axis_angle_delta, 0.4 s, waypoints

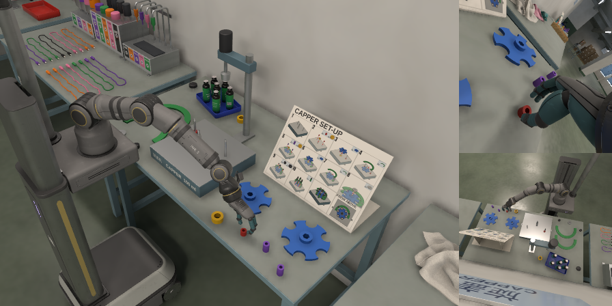R 269 -598 41, 0 0 -100, 1 -100 0, 35, tips 13 16 104, 20 63 105, 5 63 105. Base. Camera -375 -1205 1082, 53 57 -63, 74 -68 1

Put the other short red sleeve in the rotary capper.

position: -0.2 0.2 -0.3; rotation: 0.97 0.19 -0.14 0.1; gripper: 3.4; thumb: -0.1 0.1 0.0; index: 0.0 0.0 0.0; middle: 0.0 0.0 0.0
base: 0.0 0.0 0.0
